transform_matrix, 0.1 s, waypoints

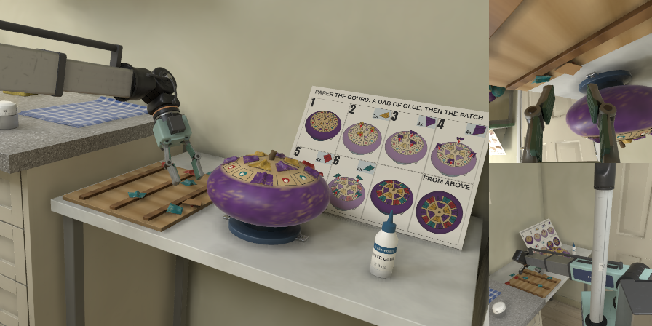R 590 492 870, 40 -51 -76, 87 48 13, 43. Base. Camera 683 -514 1215, 3 96 -29, 100 -1 8
matrix: -0.298 0.865 0.403 0.590 0.711 0.483 -0.511 0.492 -0.637 0.134 -0.759 0.870; gripper: 0.043
base: 0.000 0.000 0.000

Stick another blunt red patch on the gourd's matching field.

matrix: -0.478 0.562 0.675 0.579 0.443 0.818 -0.368 0.485 -0.759 0.123 -0.640 0.862
